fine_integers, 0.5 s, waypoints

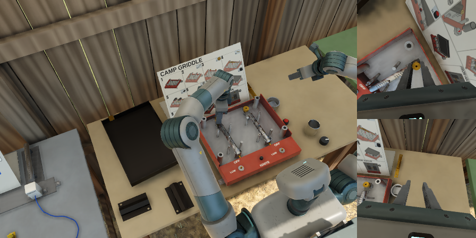R 564 -342 191, 57 0 -82, 0 -100 0, 39. L 561 42 80, 1 1 -100, 94 -35 0, 25. Base. Camera -149 462 1239, 55 -18 -82, -37 -93 -5
56450,-34192,19102,-29949,71,-9397,3947,56066,4227,7970,-25760,-17928,-150,2524,0,0,0

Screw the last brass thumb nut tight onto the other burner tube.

56445,-34173,19108,-29970,60,-9405,3947,56079,4237,7288,-25754,-17927,-141,1967,17,4,0
